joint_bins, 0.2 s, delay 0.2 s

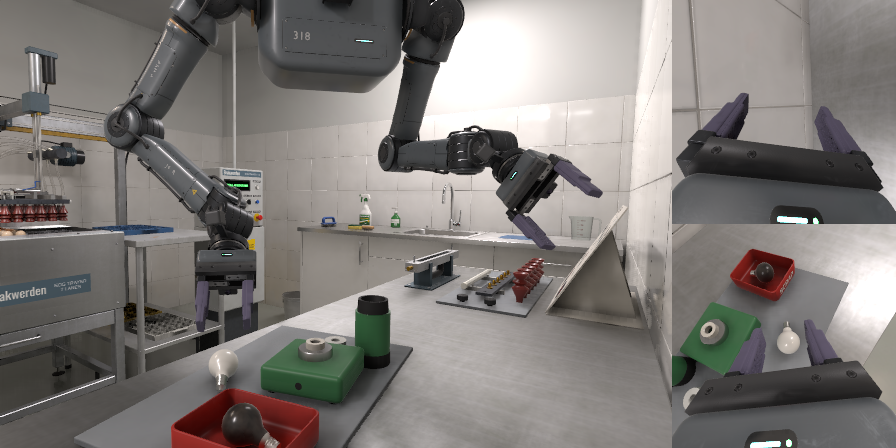R joints -14 37 -57 98 43 -26 -146, 339 -211 94, 77 1 -63, 1 -100 0, 56. L joints -31 -6 9 123 -2 -37 99, 415 301 254, 81 11 -58, -54 -26 -80, 94. Torso joints 740. Base. Camera 957 -158 282, -98 18 -7, 18 98 1

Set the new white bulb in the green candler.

130 123 128 117 126 132 132 151 128 128 128 128 128 128 128 255 128 128 128 128
